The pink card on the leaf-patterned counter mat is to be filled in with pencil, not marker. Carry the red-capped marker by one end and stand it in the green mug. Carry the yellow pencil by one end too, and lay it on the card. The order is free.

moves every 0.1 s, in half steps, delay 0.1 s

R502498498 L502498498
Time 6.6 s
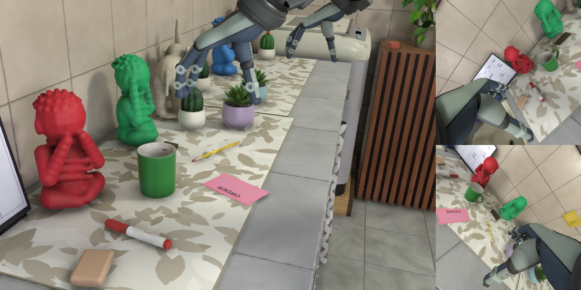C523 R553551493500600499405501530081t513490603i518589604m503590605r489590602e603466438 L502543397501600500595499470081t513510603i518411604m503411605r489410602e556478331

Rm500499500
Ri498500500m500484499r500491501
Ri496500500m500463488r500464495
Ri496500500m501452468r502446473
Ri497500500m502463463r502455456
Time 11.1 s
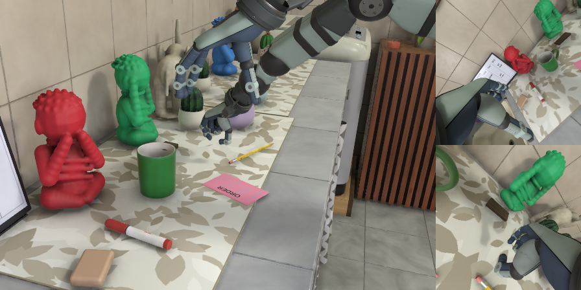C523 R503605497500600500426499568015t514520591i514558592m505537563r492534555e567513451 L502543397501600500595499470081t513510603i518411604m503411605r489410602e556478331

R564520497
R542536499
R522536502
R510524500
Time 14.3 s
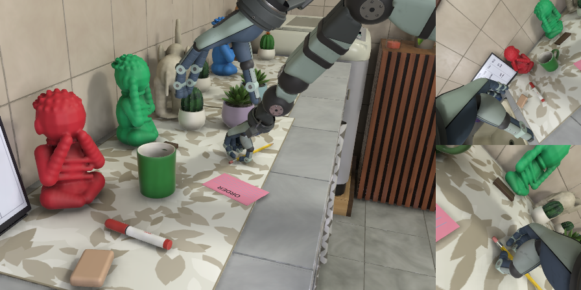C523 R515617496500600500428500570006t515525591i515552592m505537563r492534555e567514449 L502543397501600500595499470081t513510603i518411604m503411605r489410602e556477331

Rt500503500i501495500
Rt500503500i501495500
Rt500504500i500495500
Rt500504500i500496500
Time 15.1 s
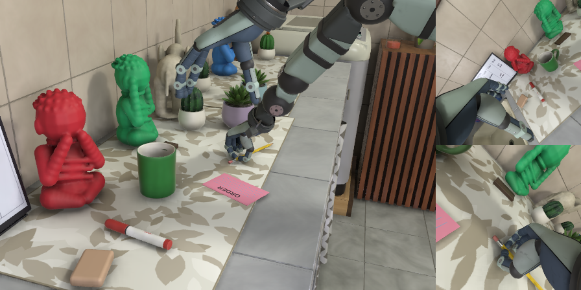C523 R515617496500600500428500570000t515529590i516545591m505537561r492534554e567514449 L502543397501600500595499470081t513510603i518411604m503411605r489410602e556477331

Rt500504499m500500497
Ri500496499r500500498
Rm500500497r500500498
hold
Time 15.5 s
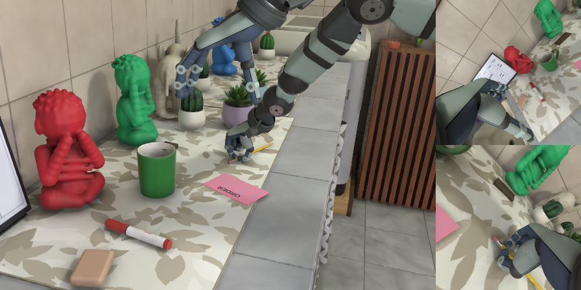C523 R515617496500600500428500570000t515529590i516544591m505537558r492534552e567514449 L502543397501600500595499470081t513510603i518411604m503411605r489410602e556477331

Rm500500497r500500498
hold
hold
R504486498500498500500m500501499r500501499
R504470496500494500500
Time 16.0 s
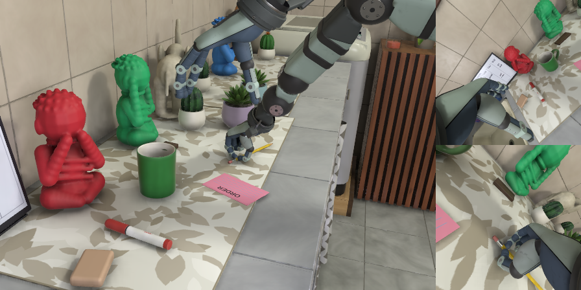C523 R515617496500600500428500570000t515529590i516544591m505537554r492534550e567514449 L502543397501600500595499470081t513510603i518411604m503411605r489410602e556477331

R502458490500486500500
R504458482500476500500
R506462472500470500500r500501499e514462508
R507468462500466500500e514464510
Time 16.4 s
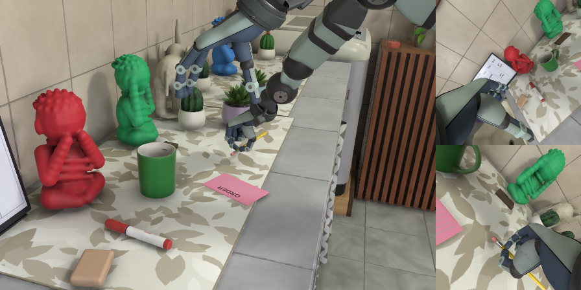C523 R515609493500600500420500560000t515530590i516544592m505538554r492535549e569508448 L502543397501600500595499470081t513510603i518411604m503411605r489410602e556477331

R505474458500462500500
R505480456500462500500
R505486454500462500500
R505490454500462500500
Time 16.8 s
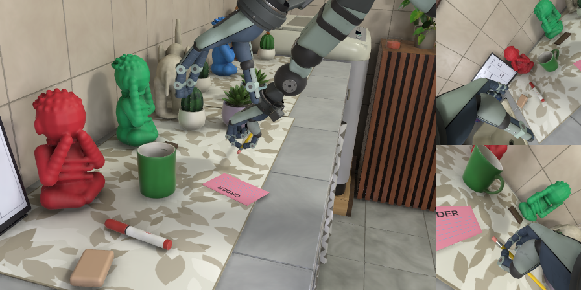C523 R516604484500600500406500535000t515530590i516544592m505538554r492536548e571501448 L502543397501600500595499470081t513510603i518411604m503411605r489410602e556477331

R507492456498462500500
R507494456498462498500
R505496458500462500500
R505496458500462500500
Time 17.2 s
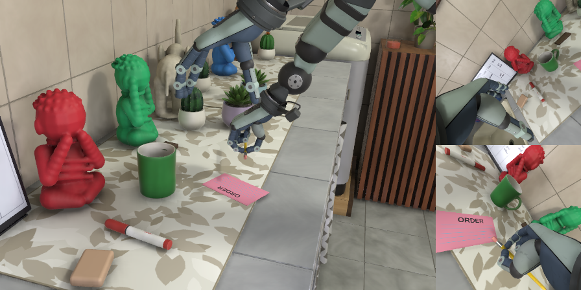C523 R517602474500600500400500507000t515530590i516544592m505538554r492536548e572499448 L502543397501600500595499470081t513510603i518411604m503411605r489410602e556477331

R507498456500462500500
R507500456500462500500
R507504454498462500500
R505506454498462500500
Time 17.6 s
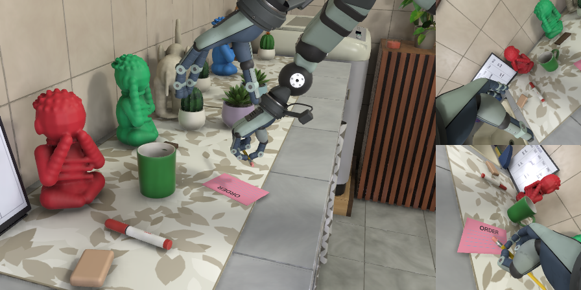C523 R518602465500600500402500478000t515530590i516544592m505538554r492536548e572499447 L502543397501600500595499470081t513510603i518411604m503411605r489410602e556477331

R505512454500462498500
R505514454500464500500
R507522456500464500500
R507530462500466500500
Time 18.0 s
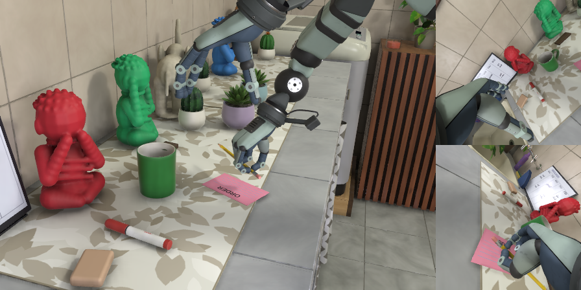C523 R519605455500600500412500452000t515530590i516544592m505538554r492536548e570502447 L502543397501600500595499470081t513510603i518411604m503411605r489410602e556477331

R506534472498470500500
R504534482498476500500
R502532492500486500500
R502526498
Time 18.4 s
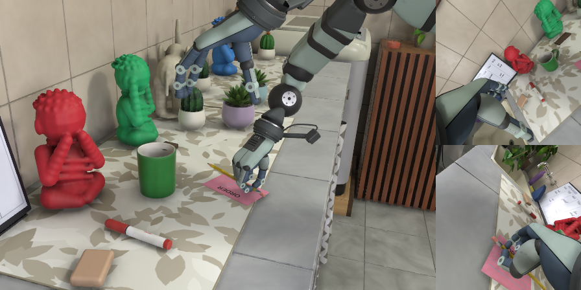C523 R520613449501600500424500435000t515530590i516544592m505538554r492536548e568510449 L502543397501600500595499470081t513510603i518411604m503411605r489410602e556477331

R504514498t500503499i501495497
R504504498
hold
hold
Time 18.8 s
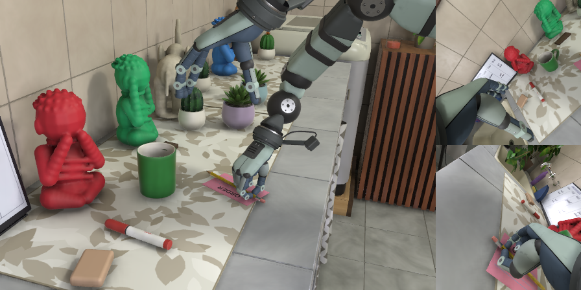C523 R520616449500600500425500434000t514529590i516544592m505538554r492536548e567513449 L502543397501600500595499470081t513510603i518411604m503411605r489410602e556477331

hold
Ri501497498
R502498500t500501500i500499499
Rt500499500i500501500
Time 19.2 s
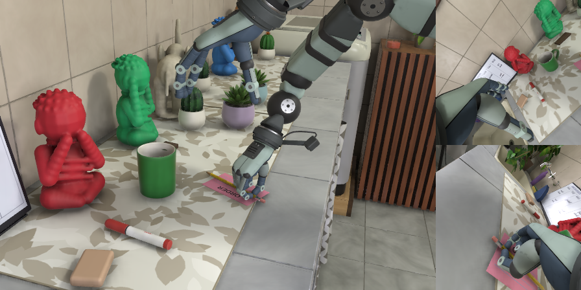C523 R520616449500600500425500434000t514529590i516544592m505538554r492536548e567513449 L502543397501600500595499470081t513510603i518411604m503411605r489410602e556477331

R502498500500502500500
Rt500499500i500501500
R502494500t500498500i500501500
R502482500t500497500i499503500
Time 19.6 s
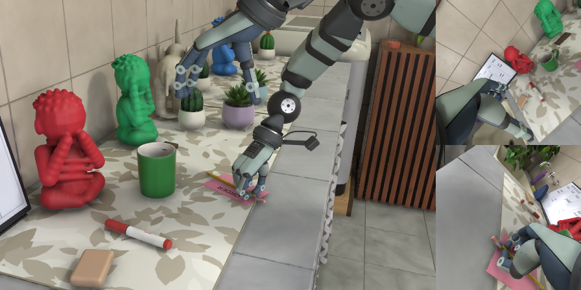C523 R520616449501600500424500435001t514528590i516545592m505538554r492536548e567513449 L502543397501600500595499470081t513510603i518411604m503411605r489410602e556477331

R504464498500498500500t500493500i499509500m500499502r500499502
R508446496t500491501i499512500m500500505r500499504
R512430496t499490500i498513500m500499506r500499505e520444498
R518420492t499489501i498512500m500500505r500499505e532428506
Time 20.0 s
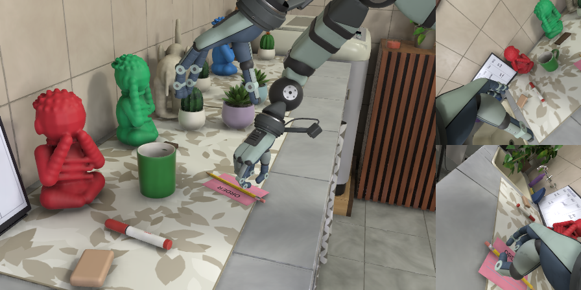C523 R520607449501600500425500434012t514521591i515555592m506537557r492535551e569507448 L502543397501600500595499470081t513510603i518411604m503411605r489410602e556477331

R524418488t499489501i499511500m500500504e538424503
R526426486500500500500t499493500e536436491
R524442488t499497499r500500501e530450494
R516468492t500501499e518474500
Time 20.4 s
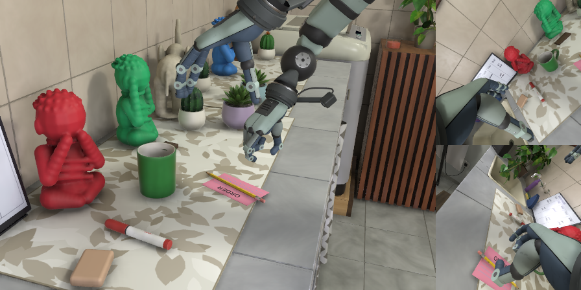C523 R525591446500600500425500434030t513510591i513567592m505537562r492534555e576491447 L502543397501600500595499470081t513510603i518411604m503411605r489410602e556477331

hold
R502500500
hold
hold
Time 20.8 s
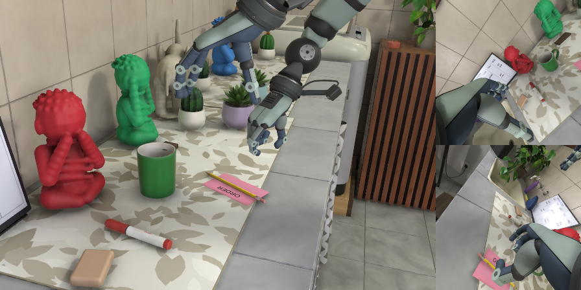C523 R526588446501600500425500434029t513511591i514567592m505537562r492534555e579488447 L502543397501600500595499470081t513510603i518411604m503411605r489410602e556478331

hold
Rt500500501i499501501m500500501
Rt501496506i500506507m499500510
Rt502489512i502514513m498510529
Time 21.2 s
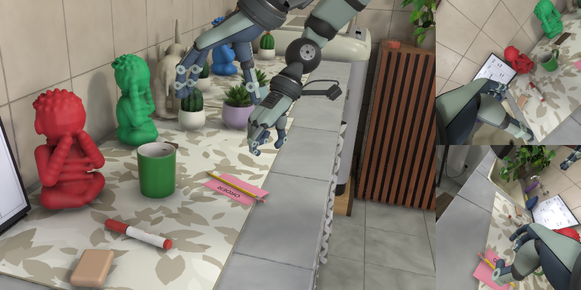C523 R526588446501600500425500434029t513511591i513568592m505537563r492534555e579488447 L502543397501600500595499470081t513510603i518411604m503411605r489410602e556477331

Rt500482512i505518511m499535540
Rt499483507m500547533
Rt499489502i505504501m501543516
Rt499495499i503502499m502525502
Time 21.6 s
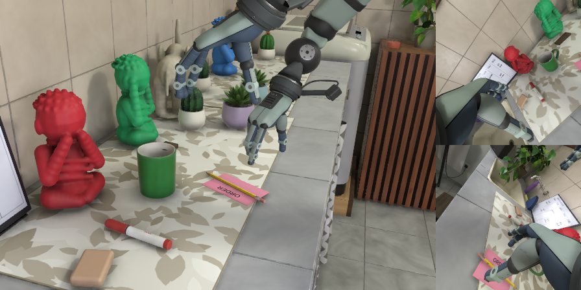C523 R526588446501600500425500434075t513493604i517587605m504572605r492534555e579488447 L502543397501600500595499470081t513510603i518411604m503411605r489410602e556477331

Rm501511499
hold
R492498490500498502500t500504501i500495501m500496500
R472500474500496506500t500508501i500490501m500491500
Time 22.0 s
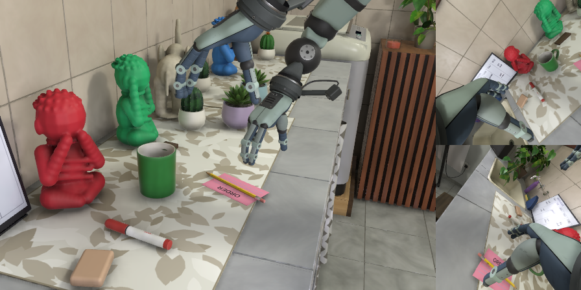C523 R526588446500600500425500434081t513490603i520588604m505589605r492534555e579488447 L502543397501600500595499470081t513510603i518411604m503411605r489410602e556477331

R451502457502492510500t500511501i500487501m500488500e488516498
R439500447504488512500t500511500i500488500m500488500e488518500
R433494443504486514500t500511500i500489500m500489500e486522502
R431494439504486516500t500511500i500489500m500489500e482528496
